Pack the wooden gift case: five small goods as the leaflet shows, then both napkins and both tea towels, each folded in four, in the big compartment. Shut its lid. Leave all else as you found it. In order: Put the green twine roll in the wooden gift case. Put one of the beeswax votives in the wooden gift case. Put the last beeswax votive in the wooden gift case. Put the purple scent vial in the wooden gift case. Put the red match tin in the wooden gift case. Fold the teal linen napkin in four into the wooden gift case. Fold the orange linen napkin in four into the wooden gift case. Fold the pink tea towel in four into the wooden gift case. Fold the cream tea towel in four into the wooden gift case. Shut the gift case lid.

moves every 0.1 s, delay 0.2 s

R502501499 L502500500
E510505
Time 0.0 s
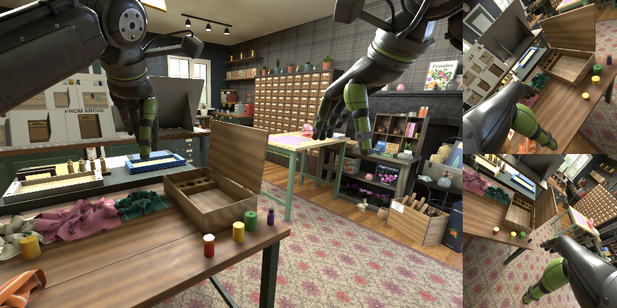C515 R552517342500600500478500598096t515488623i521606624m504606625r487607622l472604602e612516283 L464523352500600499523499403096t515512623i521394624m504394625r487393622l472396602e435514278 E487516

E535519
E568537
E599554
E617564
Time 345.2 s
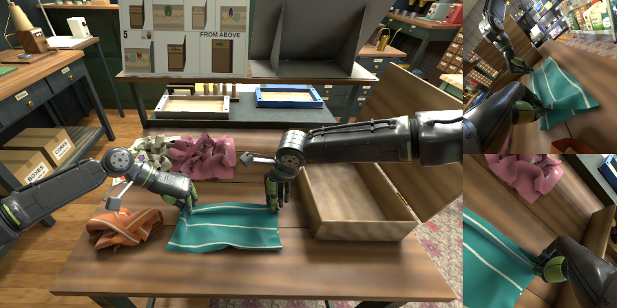C540 R535626344502591459495541591000t515537625i521550626m504547625r488547622l473549609e597538303 L474625338522597500403522501000t513452624i522445627m501451627r487453622l472451609e397579284 E500540

Rt500488499i502515500m500515500r500515500l501518500 Lt503518501i501488500m502484499r500482500l501486500
Rt500484500i501516500m500513500r501509499 Lt503520501i500485499m502486499l501489499
Rt500490501i500509499m500509500r500507500l501506499 Lt500513501i500492499l501494499
Rt500497501 Lt500506500i500498499m500498499
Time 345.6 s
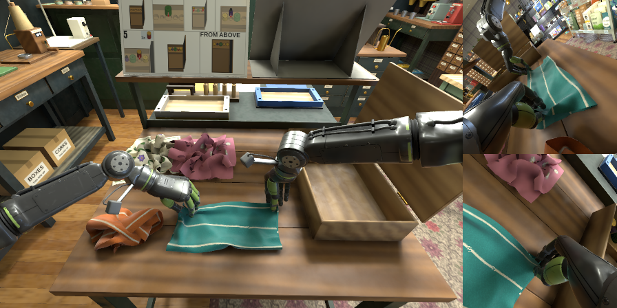C540 R535626344502591459495541591009t515535623i521559626m504559625r487560622l471564610e597539303 L474627338522598500402522501007t515462624i521439627m503439626r487438622l472436610e397580283 E500540

Ri500499500m500502501r500503500
Rt500501500i500499500 Li500502500
Li500501500
hold
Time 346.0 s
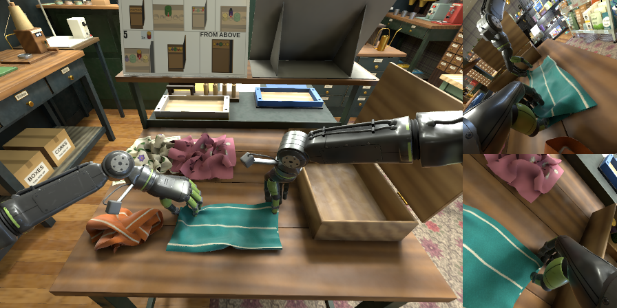C540 R535626344502591459495541591027t515525625i521568625m504568625r487567622l472570609e597539303 L474627338522598500402522501026t515473624i521432626m504433625r487432622l472430609e397580283 E500540

hold
hold
R501500503504500500500 L497500499500501502500
R501500509507500500500 L491499499500501504500
R501498514511500501500 L486496499500500506500
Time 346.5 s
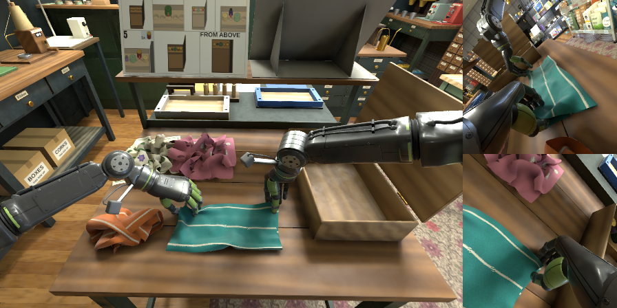C540 R535626344502591460495540591026t515526624i521567625m504568626r488568622l472570609e597539303 L474627338522598500402522501026t516474624i521433626m504433625r487432622l472430609e397580283 E500540

R500494516513498502500 L484493499499499506500
R498487510512493502500 L486487499499498504500
R495480504510489501500 L489481499500497502500e489486493
R493476501509487501500 L491477499500496500500
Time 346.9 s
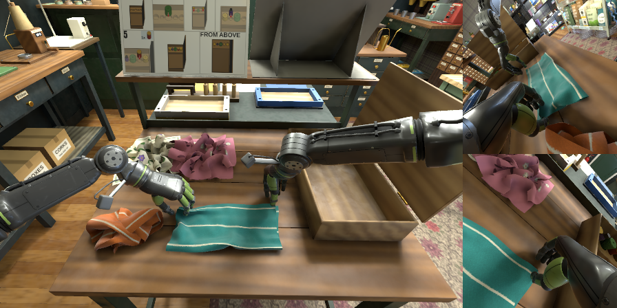C540 R535624350502597475492525596026t515526624i521567625m504568626r488568622l472570609e598538302 L467625338514599500401514500026t516474624i521433626m504433625r487432622l472430609e395577282 E500540

R492476499508487502500e499484496 L491476499500496500500
R492480498507486502500 L493478499500496500500
R493485496506486502500 L494481500500495500500
R492492494504485502500 L495486500500493501500
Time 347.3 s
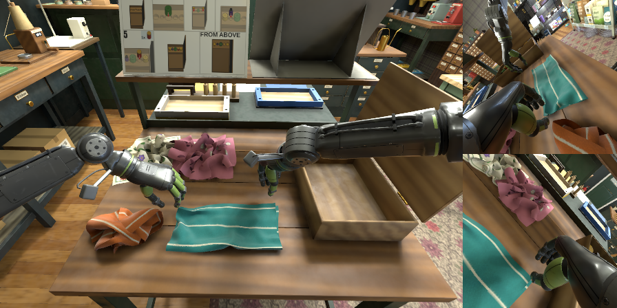C540 R531614352503599488473512595026t515526624i521567625m504568626r488568622l472570609e601533300 L463615338514599501401514495026t516474624i521433626m504433625r487432622l472430609e391572280 E500540

R490497491502484501500 L496488500500493501500
R489500490500484501500 L496490499500493500500
R489501490500485501500 L496490499500492500500
R490501490501485501500 L496490499499492501500
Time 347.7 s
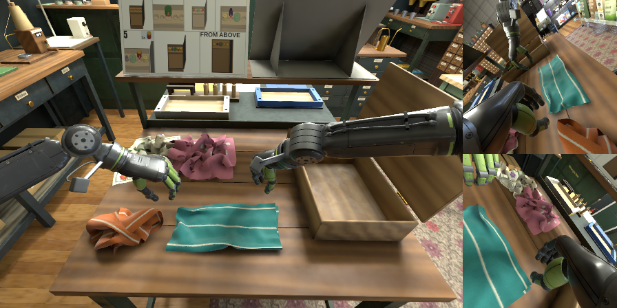C540 R527611349503600494451507587026t515526624i521567625m504568626r488568622l472570609e603532298 L460609338513599502402513485026t516474624i521433626m504433625r487432622l472430609e389569278 E500540

R490500490501484501500 L496490500499493501500
R490500490500484501500e491498505 L497491500500493501500
R490501490500484501500e489498506 L497491499500492501500
R490501490501484501500 L496491499500492501500
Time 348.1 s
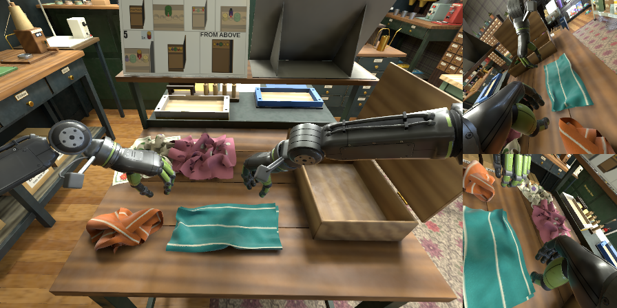C540 R522611346503600495433506574026t515526624i521567625m504568626r488568622l472570609e603533298 L458605338512599502404512474026t516474624i521433626m504433625r487432622l472430609e387566275 E500540

R490500490501484501500 L496490499500493500500
R490500490500485501500 L497490499500493500500
R490500490500484501500 L497490499500493501500
R490501490501484501500 L497490500500493501500
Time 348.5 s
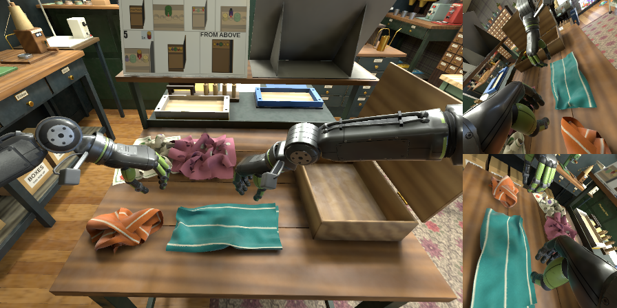C540 R517611342503600497417504556026t515526624i521567625m504568626r488568622l472570609e603534299 L456600339511599504408512464026t516474624i521433626m504433625r487432622l472430609e385564273 E500540

R490501490501484502500 L496490500500492501500
R490500490501484502500 L496491499500492501500
R491500490501484501500 L496491499500493500500
R490500490501484501500e485505509 L497490499499493500500
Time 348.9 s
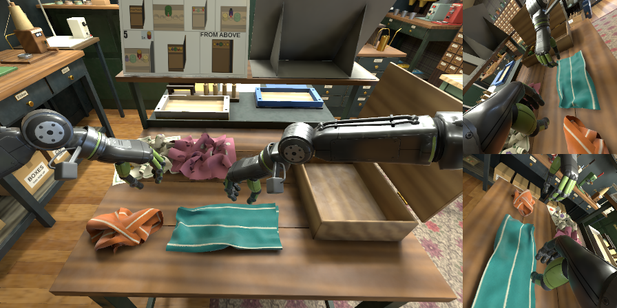C540 R512611338502600498406502534026t515526624i521567625m504568626r488568622l472570609e602539300 L454596339509599505412510453026t516474624i521433626m504433625r487432622l472430609e383562271 E500540

R490501490500485501500 L497490500499493501500
R490501490500485501500 L497490500500492501500
R490500490501485501500 L497490499500493501500
R492500491501487501500 L497492499500494501500
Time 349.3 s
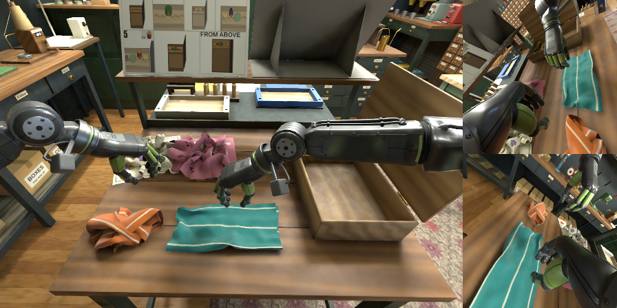C540 R507610334501600499401501512026t515526624i521567625m504568626r488568622l472570609e600543302 L452592339508600505418509444026t516474624i521433626m504433625r487432622l472430609e382560269 E500540

R495501494500491500500 L498495499500496500500
R498501497500495500500 L500498499500498500500
hold
hold
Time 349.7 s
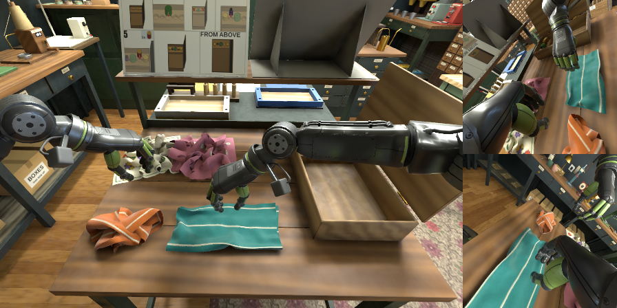C540 R504610331500600500400500495026t515526624i521567625m504568626r488568622l472570609e598547304 L450589339507600505422509437026t516474624i521433626m504433625r487432622l472430609e382559268 E500540

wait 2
R501504499t500494500i500506500m500506500r500506500l500506500
R500508499t500485500i500515500m500514500r500511500l500514500
R499513498500501500500t500487500r500511500l500513500
R499515498r500509500
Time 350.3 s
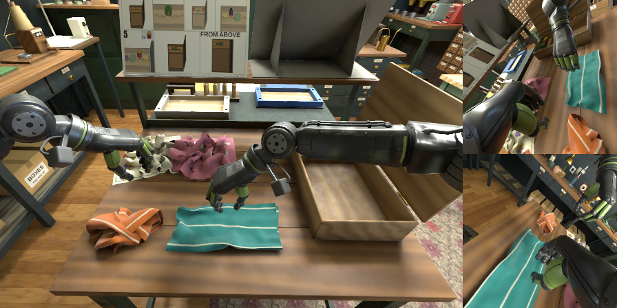C540 R503610331500600500400500495029t515525624i521568625m504569626r488569622l472571609e597547304 L450589339507600505423509437026t516474624i521433626m504433625r487432622l472430609e382558268 E500540

R499516498500501500500e487501506
R499517498500502500500
R499517498
R500517498
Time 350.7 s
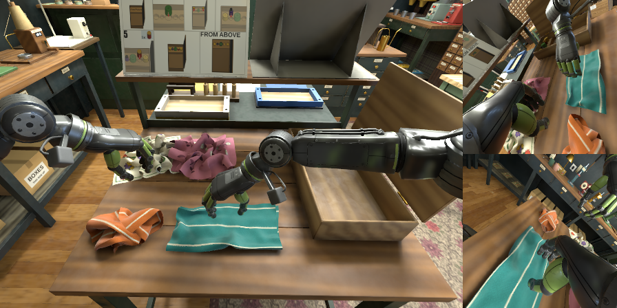C540 R502616330500600500400500496054t515512624i521582625m504582626r488582622l472584609e596550305 L450589339507600505423509437026t516474624i521433626m504433625r487432622l472430609e382558268 E500540

R500516499
R501516499
R501514499
R501510499
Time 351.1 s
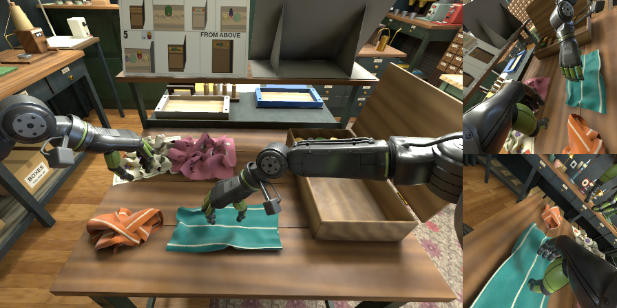C540 R502623330500600500400500497055t515512624i521582625m504582626r488582622l472584609e595553306 L450589339507600505423509437026t516474624i521433626m504433625r487432622l472430609e382559268 E500540

hold
hold
hold
R501502500
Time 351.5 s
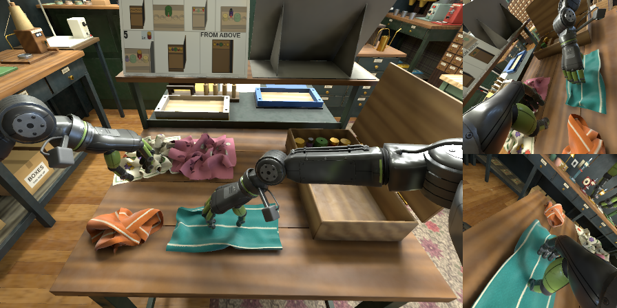C540 R502628330500600500400500497055t515512624i521582625m504582626r488582622l472584609e594556306 L450589339507600505423509437026t516474624i521433626m504433625r487432622l472430609e382559268 E500540

R501503500
R501504499
R501504499
R502505499
R502505499
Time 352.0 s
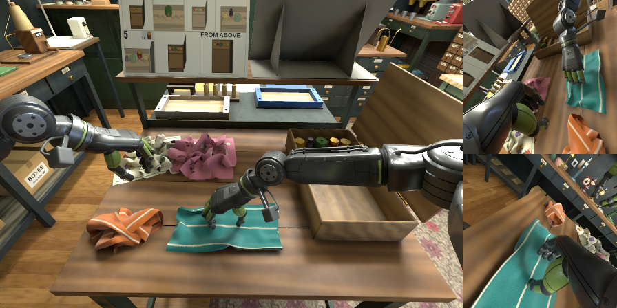C540 R502628330500600500400500497055t515512624i521582625m504582626r488582622l472584609e594556306 L450589339507600505423509437026t516474624i521433626m504433625r487432622l472430609e382559268 E500540

R502506499
hold
hold
Rm500501500
hold
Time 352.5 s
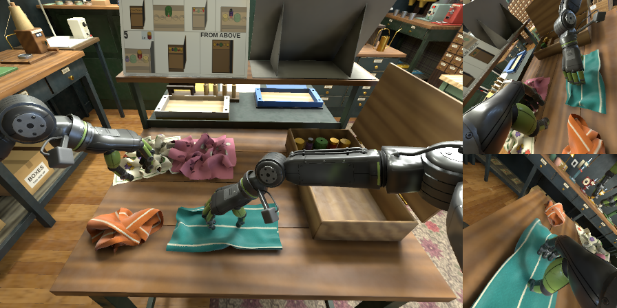C540 R502629330500600500400500497055t515512624i521582625m504581625r488582622l472584609e594557306 L450589339507600505423509437026t516474624i521433626m504433625r487432622l472430609e382559268 E500540

hold
R502506499500500499500t500505500i500495500m500496500r500495500l500496500
R502505499
R502505499500500499500t500505500i500495500m500496500r500495500l500496500
Rt500505500i500495500m500496500r500495500l500496500
Ri500495500m500496500r500495500l500495500
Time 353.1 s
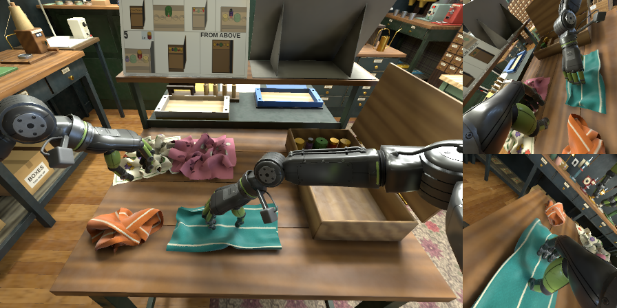C540 R501629330501600500400501497050t515514624i521579625m504579625r488578622l472581609e594557306 L450589339507600505423509437026t516474624i521433626m504433625r487432622l472430609e382559268 E500540

Rt500504500m500496500r500495500l500496500
Rt500505500i500495500m500496500r500495500l500495500
Rm500496500r500495500l500495500
Rt500505500i500496500m500496500r500495500l500495500
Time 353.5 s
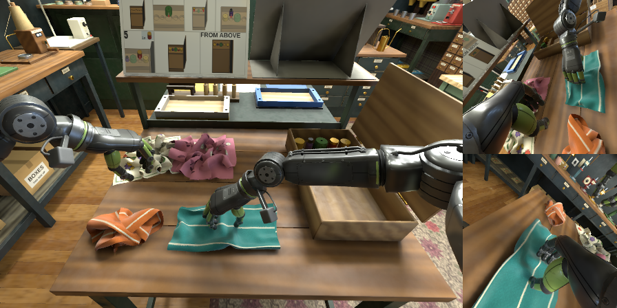C540 R501629330501600500400501497043t515517624i521576625m504574625r488572622l472575609e594557306 L450589339507600505423509437026t516474624i521433626m504433625r487432622l472430609e382559268 E500540

Rt500505500i500496500m500496500r500495500l500495500
Rt500506500i500496500m500496500r500495500l500495500
Ri500496500m500496500r500494500l500495500
Rt500506499i500496500m500496500r500494500l500494500
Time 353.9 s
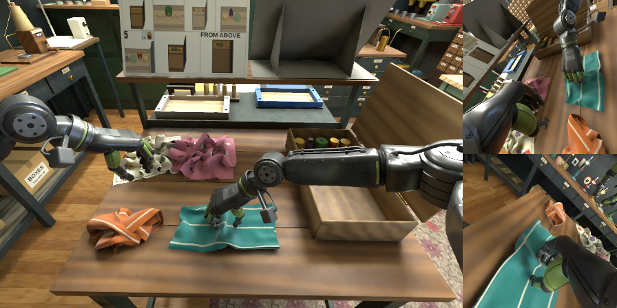C540 R501629330501600500400501497036t515520625i521572625m504569625r488566622l472569609e593557306 L450589339507600505423509437026t516474624i521433626m504433625r487432622l472430609e382559268 E500540

R503504498t500507499i500496500m500496500r500494500l500494500
Rt500506500i500496500m500496500r500494500l501494500
R503505499t500504500i500496500m500496500r500494500l501494500
Rt500504500i500496500m500496500r500494500l500494500
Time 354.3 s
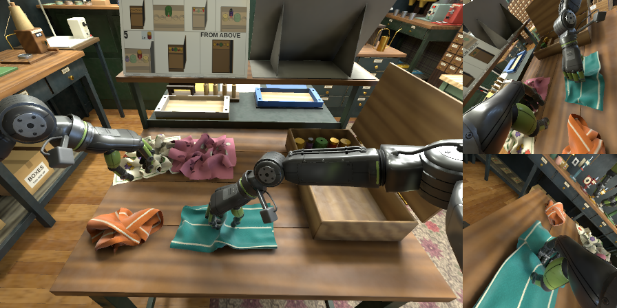C540 R501629330501600500400501497025t515526624i521568625m504564625r488558622l472561609e594556306 L450589339507600505423509437026t516474624i521433626m504433625r487432622l472430609e382559268 E500540

Rt500505500i500495500m500496500r500494500l500494500
Rt500505500m500496500r500494499l500494500
Rt500506500i500495500m500496500r500495499l500494500
Rt500507500i500495500m500496500
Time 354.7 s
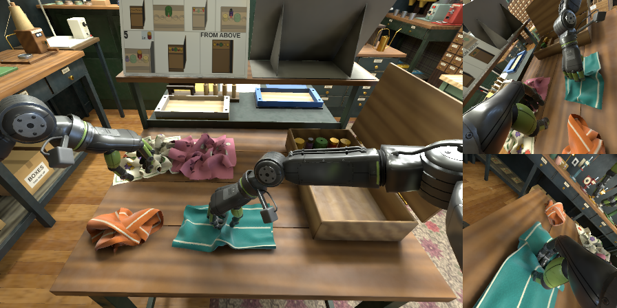C540 R502629330501600500400501497017t515530625i521564625m504559625r487551622l472554610e594557306 L450589339507600505423509437026t516474624i521433626m504433625r487432622l472430609e382559268 E500540

Rt500507499i500495500m500495500
Rt500502499i500494500m500495500
Ri500494500m500495500
R502505498i500494500m500495500
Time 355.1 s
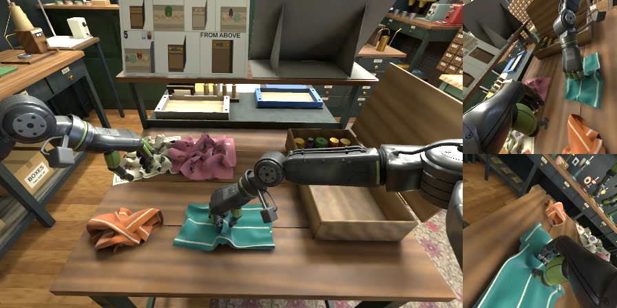C540 R502629330501600500400501497008t514534625i521559626m504554625r487547621l472549610e594556306 L450589339507600505423509437026t516474624i521433626m504433625r487432622l472430609e382559268 E500540

Ri500493500m500495500
Ri500493499m500496500
Rt501504499i500497499m500499499
Rt502516496i499493497m500497498
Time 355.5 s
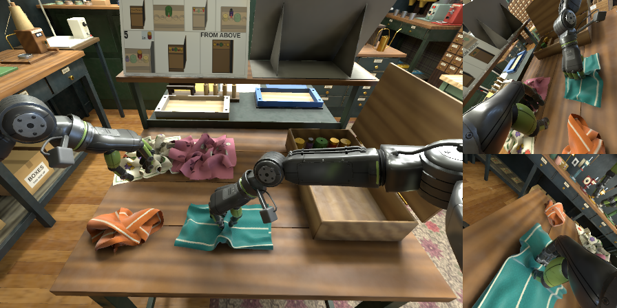C540 R501629330501600501400501497004t514531625i521552626m504549626r487547621l472549610e594557306 L450589339507600505423509437026t516474624i521433626m504433625r487432622l472430609e382559268 E500540

R503505499t503526491i499488494m501494496
Rt504531487i498484493m501492496
hold
hold
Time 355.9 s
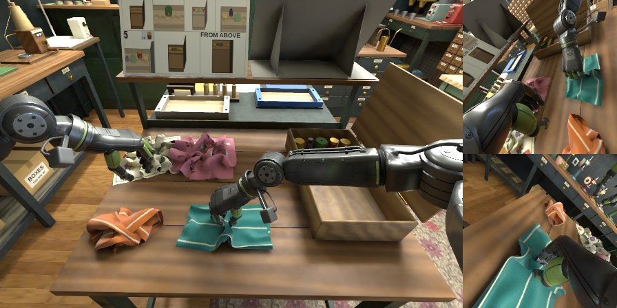C540 R501629330501600501400501497000t515535624i522550625m504549625r487547621l472549610e593556306 L450589339507600505423509437026t516474624i521433626m504433625r487432622l472430609e382559268 E500540

Rt504531487
Rm501490496
R503502498m501490495
R503497498i496484493
R503490498t503531486
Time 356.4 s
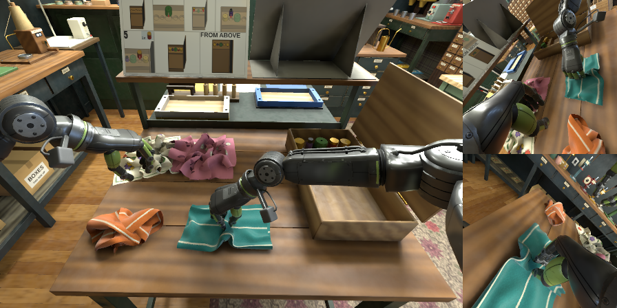C540 R501629330501600501400501497000t515535624i523550626m506549626r487547621l472549610e593556306 L450589339507600505423509437026t516474624i521433626m504433625r487432622l472430609e382559268 E500540

R502481499t503531486i497482492 L502500499
R502476499
R502475499t504532486
R502475499
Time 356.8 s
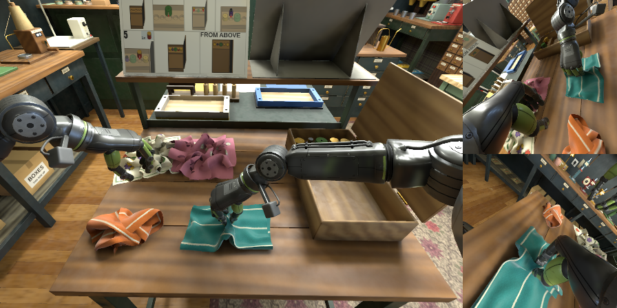C540 R502623330501600500400501497000t515535624i519550625m508549626r487547621l472549610e595554306 L450589339507600505423509437026t516474624i521433626m504433625r487432622l472430609e382559268 E500540

R502475499e493482502
R503475500e492481502
R504475500
R505476500499502500500
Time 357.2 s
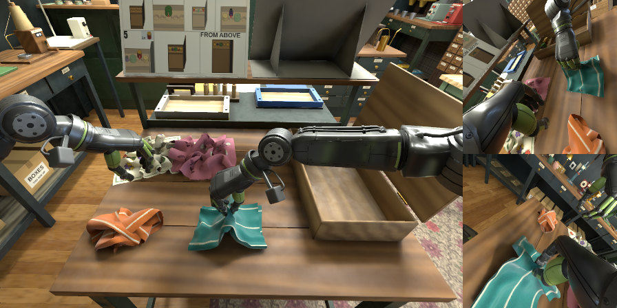C540 R502612330501600500400501497000t515535624i519550625m508549626r487547621l472549610e596548305 L450589339507600505423509437026t516474624i521433626m504433625r487432622l472430609e382559268 E500540

R506476501499504500500
R507476502500505500500
R507477502500506500500
R508477502500507500500
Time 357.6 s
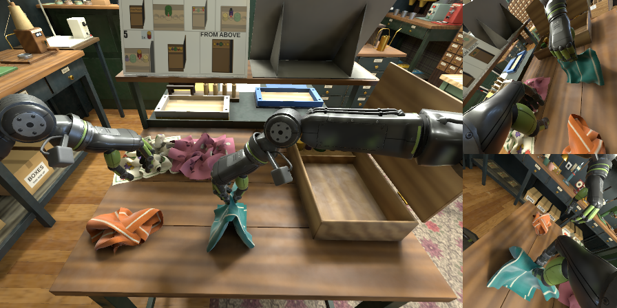C540 R504601331501600500400501501000t515535624i519550625m508549626r487547621l472549610e598543303 L450589339507600505423509437026t516474624i521433626m504433625r487432622l472430609e382558268 E500540

R509477502500507501500e497481497
R509477502500506501500
R509477502500506500500
R508480502500506500500
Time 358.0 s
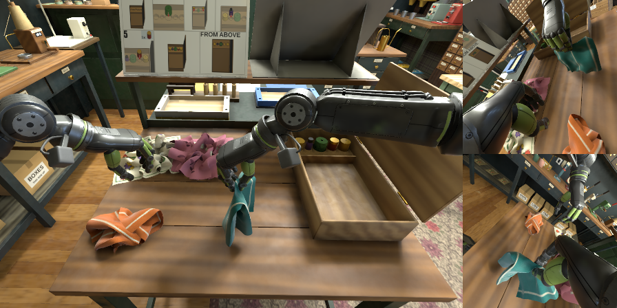C540 R507591332501600500401501511000t515535624i519550625m508549626r487547621l472549610e602537300 L450589339507600505423509437026t516474624i521433626m504433625r487432622l472430609e382558268 E500540

R506484502500505500500
R504491501
R503496500
hold
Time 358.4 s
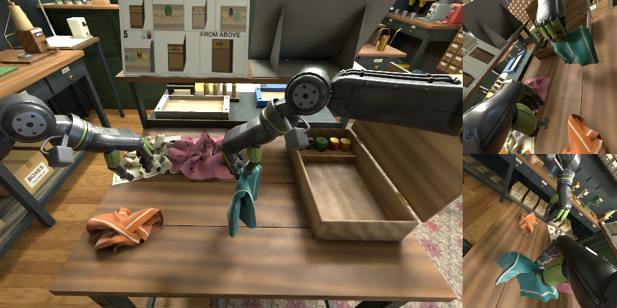C540 R510583334501600499402501519000t515535624i519550625m508549626r487547621l472549610e604532297 L450589339507600505423509437026t516474624i521433626m504433625r487432622l472430609e382558268 E500540

hold
hold
hold
hold
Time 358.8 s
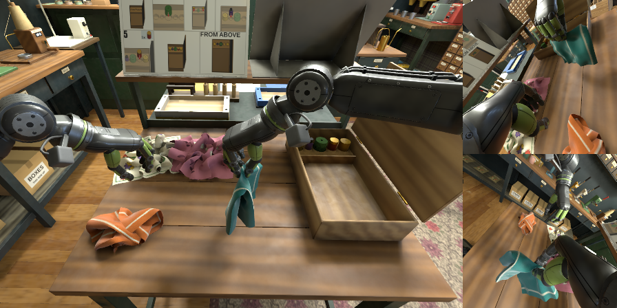C540 R510582334501600499402501519000t515535624i519550625m508549626r487547621l472549610e604532297 L450589339507600505423509437026t516474624i521433626m504433625r487432622l472430609e382558268 E500540

hold
hold
hold
hold
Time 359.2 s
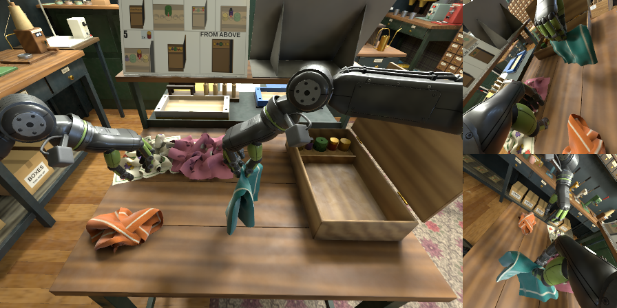C540 R510582334501600499402501519000t515535624i519550625m508549626r487547621l472549610e604532297 L450589339507600505423509437026t516474624i521433626m504433625r487432622l472430609e382558268 E500540

hold
hold
hold
hold
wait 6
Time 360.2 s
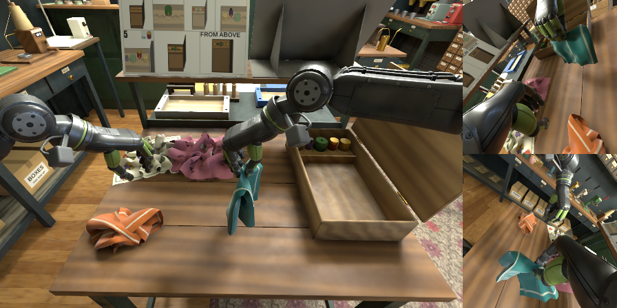C540 R510582334501600499402501519000t515535624i519550625m508549626r487547621l472549610e604532297 L450589339507600505423509437026t516474624i521433626m504433625r487432622l472430609e382558268 E500540

hold
hold
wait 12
R507498500500504501500
R513494500500508501500
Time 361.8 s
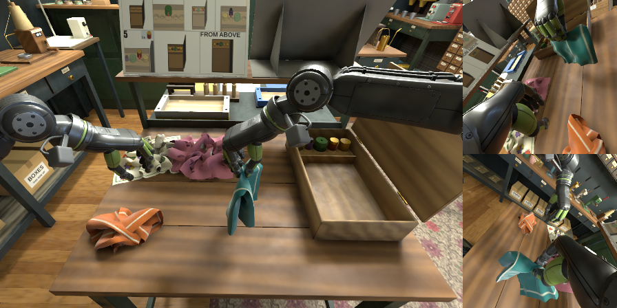C540 R510582334501600499402501519000t515535624i519550625m508549626r487547621l472549610e604532297 L450589339507600505423509437026t516474624i521433626m504433625r487432622l472430609e382558268 E500540

R521490500500512500500
R526488501500515500500e508483487
R528487501500516500500e509482485 Le497496494
R528487501500517501500e509484485
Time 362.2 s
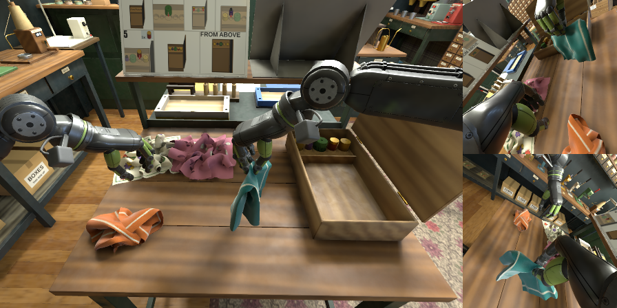C540 R516579334501600499405501532000t514535624i519550625m508549626r487547621l472549610e608530294 L450589339507600505423509437026t516474624i521433626m504433625r487432622l472430609e382558268 E500540

R528487501500517500500
R528487501500516500500
R528487501500516500500
R528487502500516500500
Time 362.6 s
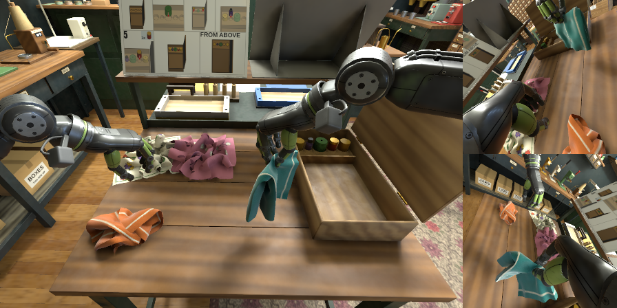C540 R527573335500600499416500554000t514535624i519550625m508549626r487547621l472549610e616525285 L450589339507600505423509437026t516474624i521433626m504433625r487432622l472430609e381557268 E500540

R528488502500516500500
R530491501500517500500e504489487
R532494501500517500500
R534497501500516500500
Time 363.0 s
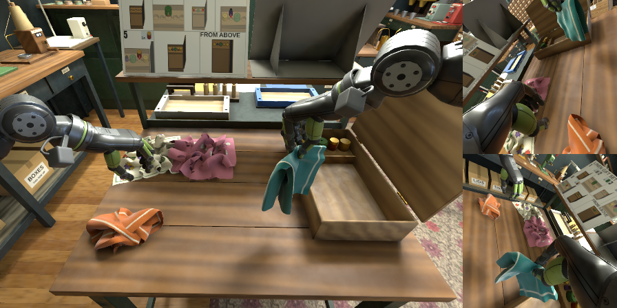C540 R539568336499600500431500573000t514535624i519550625m508549626r487547621l472549610e622524276 L450589339507600505423509437026t516474624i521433626m504433625r487432622l472430609e381557268 E500540

R536501501500516500500
R537504501500516500500i500483492
R537505500500516500500
R538505500500516499500e505500489
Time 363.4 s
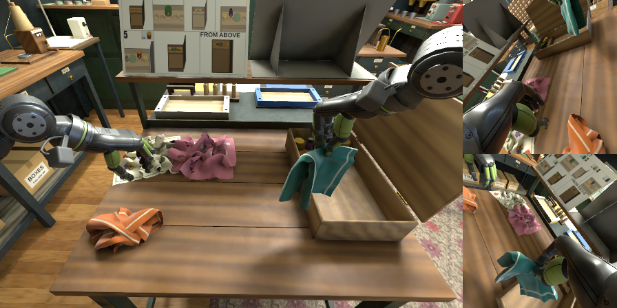C540 R554567337499600500452499588000t514535624i519550625m508549626r487547621l472549610e628525268 L450589339507600505423509437026t516474624i521433626m504433625r487432622l472430609e381557268 E500540

R538505500500516499500m497489494e504499489
R537505501500516500500
R537506501500516500500
R537506501500516500500
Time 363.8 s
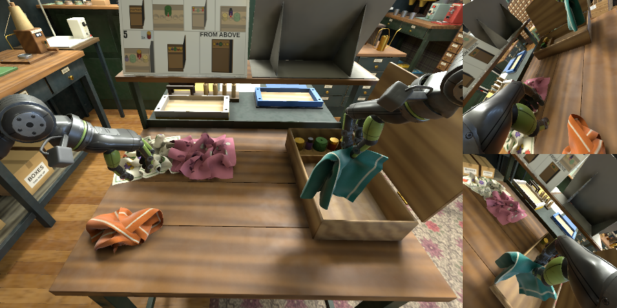C540 R569568338499600500474500596000t514535624i521550626m504550626r487547621l472549610e633529260 L450589339507600505423509437026t516474624i521433626m504433625r487432622l472430609e381557268 E500540

R533510501500515499500i498482492
R527517502500514499500
R519526502500509500500
R512533503t505532486e499501504
